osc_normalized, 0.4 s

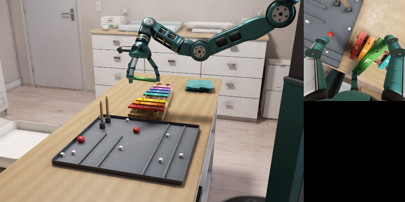R 426 449 971, -11 14 -98, 60 -78 -18, 148, tips 0 -78 154, 76 44 151, -76 44 150. Base. Camera -761 1054 1366, 81 -46 -35, -49 -87 0

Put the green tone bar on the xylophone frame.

[0.133, -0.245, -0.241, -0.009, -0.003, 0.110, -0.86, 0.000, 0.000, 0.000, 0.000, 0.000, 0.000, 0.000, 0.000, 0.000, 0.000, 0.000, 0.000]
